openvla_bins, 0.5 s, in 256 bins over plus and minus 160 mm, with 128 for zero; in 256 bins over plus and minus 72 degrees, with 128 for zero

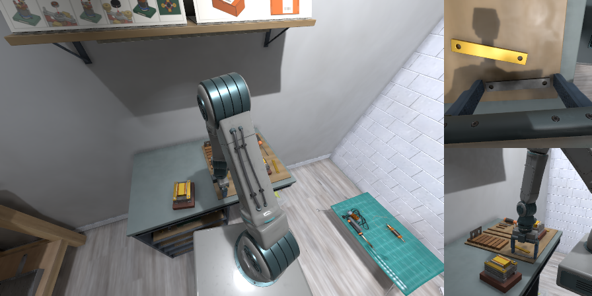R -6 205 800, 0 68 74, 34 69 -64, 104. Base. Camera 748, 0 -68 -73

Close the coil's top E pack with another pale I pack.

128 128 129 128 128 128 217 128 128 128
